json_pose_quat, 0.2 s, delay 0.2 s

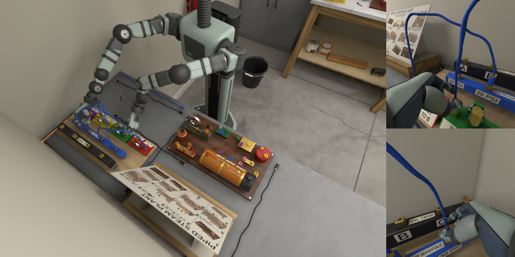R 776 -180 132, 46 60 -65, 80 -60 0, 10, tips 13 24 105, 13 56 105, 6 37 62, -8 34 55. L 657 -28 93, 68 -39 -62, -49 -87 1, 10, tips 14 -24 104, 13 -56 106, 6 -37 55, -9 -35 50. Base. Camera 778 634 994, -35 -38 -86, -68 73 -5
{"right": {"position": [0.776, -0.180, 0.132], "rotation": [0.185, -0.814, -0.404, -0.374], "gripper": 0.010, "thumb": [0.013, 0.024, 0.105], "index": [0.013, 0.056, 0.105], "middle": [0.006, 0.037, 0.062], "ring": [-0.008, 0.034, 0.055]}, "left": {"position": [0.657, -0.028, 0.093], "rotation": [0.115, 0.872, -0.227, 0.419], "gripper": 0.010, "thumb": [0.014, -0.024, 0.104], "index": [0.013, -0.056, 0.106], "middle": [0.006, -0.037, 0.055], "ring": [-0.009, -0.035, 0.050]}, "base": [0.000, 0.000, 0.000]}

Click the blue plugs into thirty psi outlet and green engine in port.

{"right": {"position": [0.777, -0.179, 0.132], "gripper": 0.003, "thumb": [0.013, 0.030, 0.105], "index": [0.013, 0.052, 0.105]}, "left": {"position": [0.657, -0.028, 0.092], "gripper": 0.004, "thumb": [0.012, -0.028, 0.105], "index": [0.013, -0.050, 0.105], "middle": [0.006, -0.037, 0.062], "ring": [-0.009, -0.033, 0.056]}}
